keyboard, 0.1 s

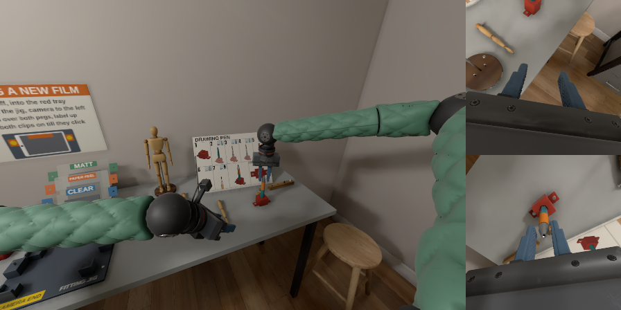R 141 417 660, 0 100 0, -100 0 7, 24. L -26 399 384, 51 67 54, 73 0 -68, 51. Camera 556, 0 41 91, 100 0 0

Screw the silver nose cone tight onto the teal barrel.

R> a1 x24
